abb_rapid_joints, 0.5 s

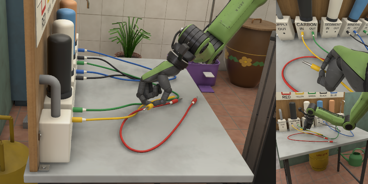R joints 17 27 99 -97 97, 541 -385 843, 38 18 -91, -2 -98 -20, 0, tips 18 37 106, 19 54 109, 6 44 63, -10 42 56. Torso joints 679. Base. Camera 1448 -99 1317, -85 -31 -41, -38 92 9
MoveAbsJ [17.0,26.7,98.8,-96.9,97.1], vmax, fine, tool0;
g_MoveTo 0.0;
Set_thumb [17.8,36.8,106.3];
Set_index [18.7,54.1,108.6];
Set_middle [6.4,44.4,62.9];
Set_ring [-9.8,42.1,56.0];
Set_torso [679.0];
Set_base [0.0,0.0,0.0];

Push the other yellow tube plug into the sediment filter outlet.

MoveAbsJ [22.9,33.1,85.2,-107.6,118.3], vmax, fine, tool0;
Set_thumb [19.7,53.0,95.9];
Set_index [22.1,38.2,97.3];
Set_middle [6.4,44.4,62.8];
Set_ring [-9.8,41.7,56.1];
